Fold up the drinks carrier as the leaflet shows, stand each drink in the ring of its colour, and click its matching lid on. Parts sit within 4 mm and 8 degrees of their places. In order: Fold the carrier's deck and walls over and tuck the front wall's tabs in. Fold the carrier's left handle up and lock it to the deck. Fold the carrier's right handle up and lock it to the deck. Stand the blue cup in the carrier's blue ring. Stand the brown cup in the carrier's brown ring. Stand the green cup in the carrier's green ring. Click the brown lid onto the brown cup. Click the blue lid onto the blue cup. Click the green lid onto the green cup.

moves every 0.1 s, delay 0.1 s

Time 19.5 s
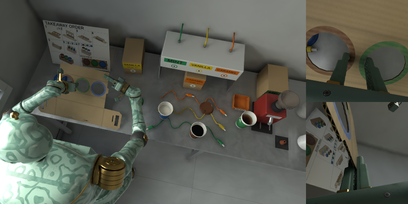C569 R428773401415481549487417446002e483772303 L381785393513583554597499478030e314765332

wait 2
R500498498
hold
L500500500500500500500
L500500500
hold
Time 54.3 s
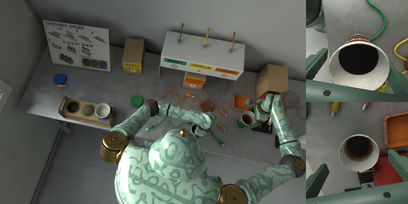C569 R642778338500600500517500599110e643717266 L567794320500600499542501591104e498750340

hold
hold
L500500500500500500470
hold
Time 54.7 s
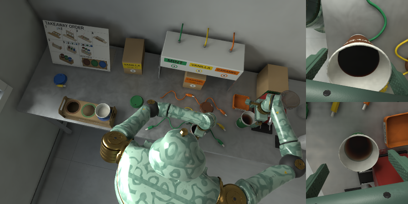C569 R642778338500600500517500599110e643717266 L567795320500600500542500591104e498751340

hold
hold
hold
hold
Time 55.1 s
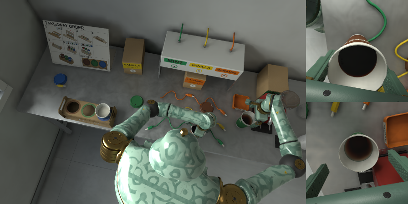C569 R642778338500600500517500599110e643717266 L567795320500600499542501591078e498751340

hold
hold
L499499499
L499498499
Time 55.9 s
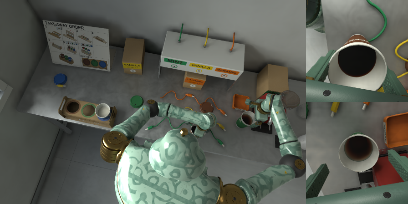C569 R642778338500600500517500599110e643717266 L567795320500600500542501591077e498751340

L497464506
L488459521500503500500
L479462537500506500500e478477525
L473464548500508500500e470480525
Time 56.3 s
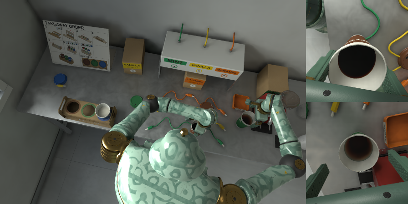C569 R642778338500600500517500598110e643717266 L564782326500600500545500589077e494741348

L470465553500508500500
L470466554500508500500
L470466554500509500500
L470467552500509500500
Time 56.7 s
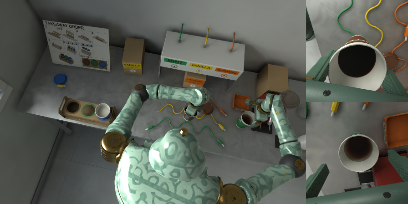C569 R642778338500600500517500599110e643717266 L552769348500600499556501583076e480731357

L471468550501508500500
L475473543501506500500
L481478533500505500500
L489487518500503500500
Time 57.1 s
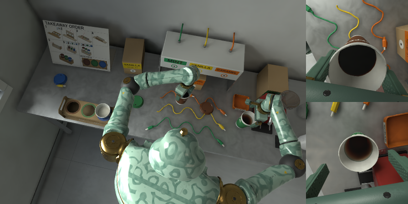C569 R642778338500600500517500599110e643717266 L540757368500600500564500577076e471724361

hold
hold
hold
hold
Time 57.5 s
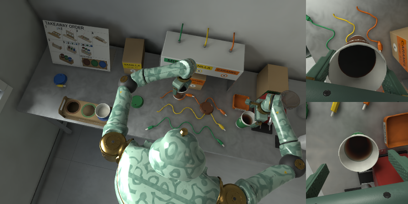C569 R642778338500600500517500598110e643717266 L538755371500600500566500575076e470723361

R501515500
R502532501
R501539501
R500534500501500500494 L500499500
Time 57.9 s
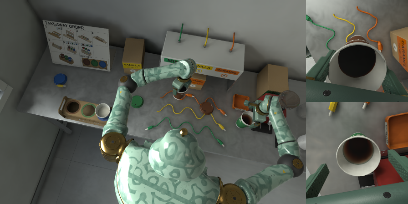C569 R643785338500600499517501599110e642720267 L538755370500600500566500575076e470723361

R499522500
R500511499
hold
hold
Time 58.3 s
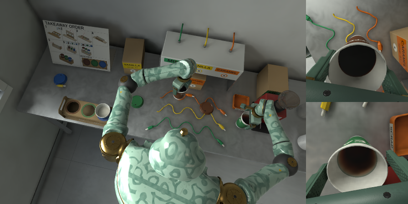C569 R643795338500600500517500599104e641726267 L538755371500600500566500575076e470723361

hold
R500499500500500500470
hold
hold
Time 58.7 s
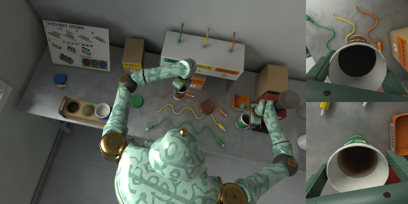C569 R643795338500600500517500599090e641726268 L538755371500600500566500575076e470723361

hold
hold
hold
hold
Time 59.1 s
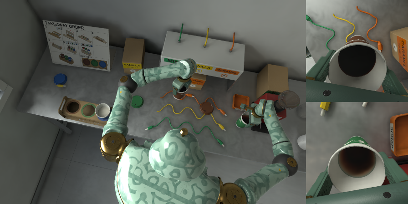C569 R643795338500600500517500599077e641726267 L538755371500600500566500575076e470723361

hold
hold
hold
R500499499
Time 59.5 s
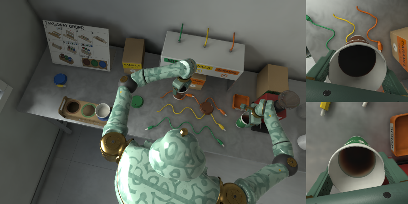C569 R643795338500600500517500599076e641726267 L538755371500600500566500575076e470723361

hold
hold
R499484499500500500496
R495468499
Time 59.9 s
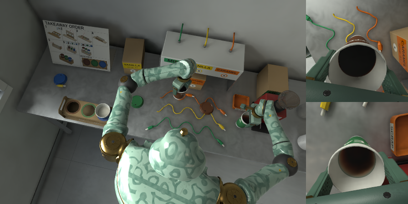C569 R643795338500600500517500599076e642725267 L538755371500600500566500575076e470723361

R479463500500501500500
R461466499500503500500
R449470499500504500506
R444472500500504500500
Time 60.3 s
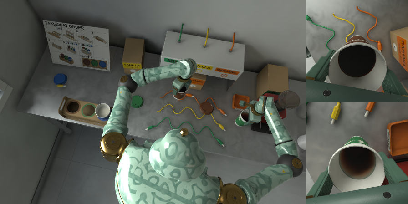C569 R632781338500600500520500598075e642718267 L539755371500600500566500575076e470723361

R441474500500504500500
R441474499500504500500e492496517
R443475499500504500506
R447477499500504501500
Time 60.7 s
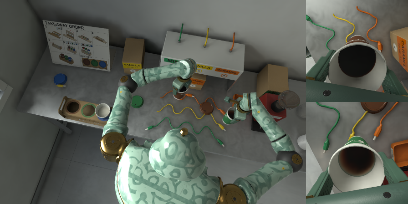C569 R611771338501600500525500597075e640716272 L539755371500600500566500575076e470723361

R455480499500504501500
R465484499
R480490500500501500500
hold
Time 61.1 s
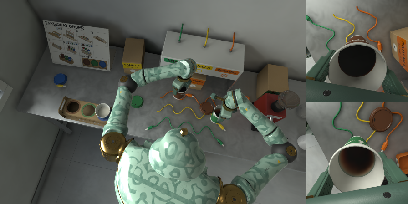C569 R590763337500600500530500595074e635714281 L538755371500600500566500575076e470723361

hold
hold
hold
R499499499 B501505503
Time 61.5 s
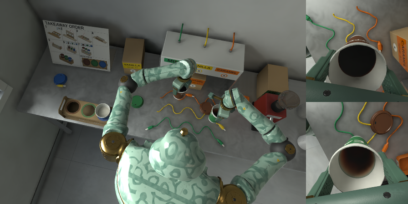C569 R590763338500600500530500595074e635714281 L539755371500600500566500575076e470723361

B501514509
B502524516
B503533523
B504541529
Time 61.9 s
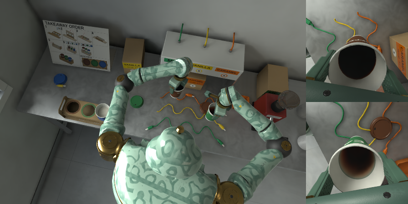C569 R581763343500600500527500596074e625714291 L529755375499600500563500578076e457723363

B505549533
B505555537
B505560540
B505563543
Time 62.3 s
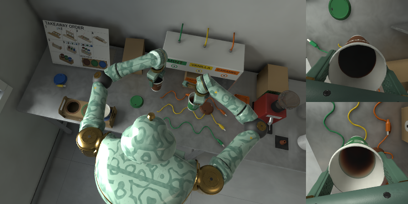C569 R551763360500600500517500599074e599714314 L496755386500600500555500584076e425723368

B505564544
B504564544
B504563543
B505560541
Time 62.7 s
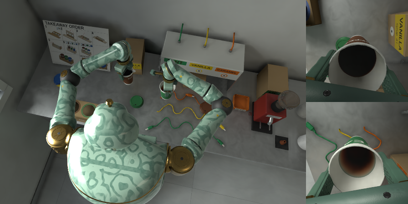C569 R511763377500600500504500600074e565714337 L453755396500600500543500590076e385723368

B505555538
B504549534
B504542528
B503533522
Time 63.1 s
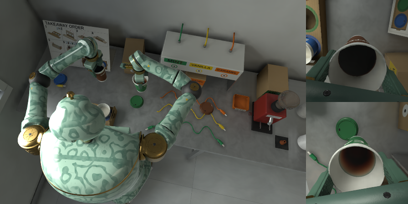C569 R477763387500600500493500600074e537714352 L417755399500600500533500594076e354723364

B502524517
B502515510
hold
hold
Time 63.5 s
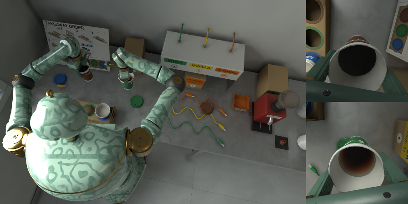C569 R462763390500600500489500599074e527714357 L402755399500600500529500596076e344723363

hold
hold
hold
hold
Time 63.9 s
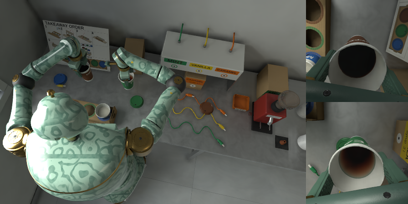C569 R464763390500600500489500599074e527714356 L403755399500600500530500596076e345723363

hold
hold
hold
hold
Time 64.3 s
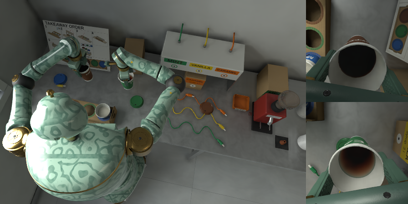C569 R463763390500600500489500599074e527714357 L403755399500600500529500596076e345723363

L491500487e484495496
L482502473e469494490
L474504461
L470505454
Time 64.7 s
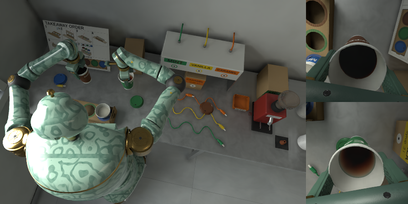C569 R464763390500600500489500599074e527714357 L400756394500600500529500596076e338722361

L467506451
L467506450
L468506451e462504471
L470507455e466506470
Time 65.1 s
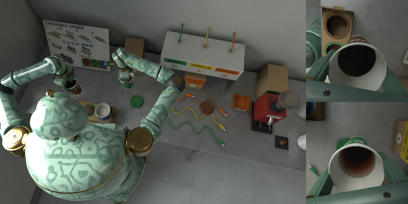C569 R463763390500600500489500599074e527714357 L385759372500600501529499596077e316723347

L479515469e476511476
L490522484e488515484
L497516494e496510493
hold
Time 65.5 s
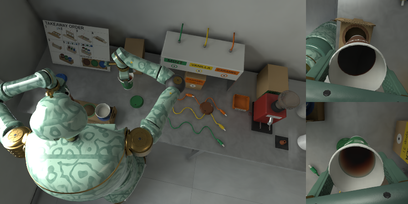C569 R463763390500600500489500599074e527714357 L378767361500600500529500596076e310728340

hold
hold
L498515498
L497532497
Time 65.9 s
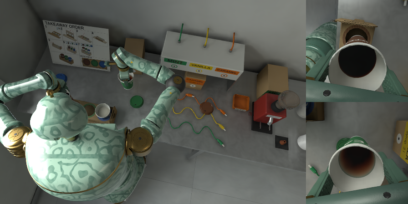C569 R463763390500600500489500599074e527714357 L377767361500600500529500596076e310729339

L497540497
L498539498
L499537498e502528486
L500533498e503526486
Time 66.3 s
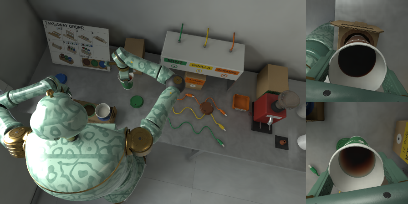C569 R463763390500600500489500599074e527714357 L376784360500600500529500596077e310741333

L500525499
L500515499
L500507499
hold
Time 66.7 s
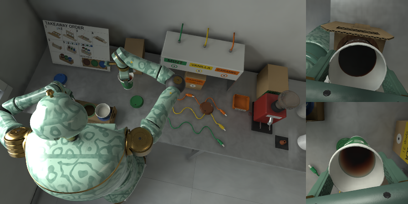C569 R463763390500600500489500599074e527714357 L377794360500600500529500596077e311747330

hold
hold
L500499499500500500526
hold
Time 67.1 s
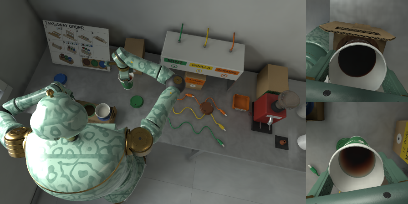C569 R463763390500600500489500599074e527714357 L377795360500600500529500596079e311747330

hold
hold
R492497497 L500490500
R478495491 L500472500
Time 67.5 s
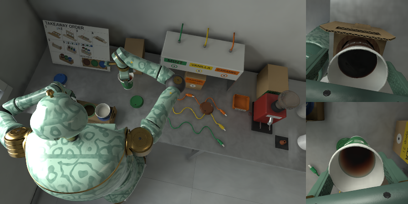C569 R463763390500600500489500599074e526714357 L377794360500600500529500596102e311746330

R463493486 L493461506500502500508
R452491483 L481461515500506500500
R446490480 L471474529500511500500
R443489477500499500500 L468494542500515500500
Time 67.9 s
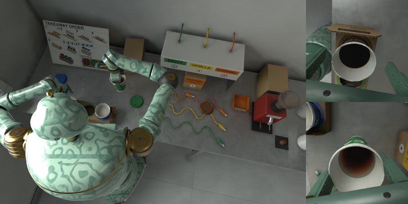C569 R446760384500600500489500599074e512713363 L371779365500600500535500594110e307736332

R443489475e451500513 L469512551500517500500e506514499
R444488474 L471521555500517500500e514522504
R445489472 L472525555500517500500
R446491471 L472526555501517501500
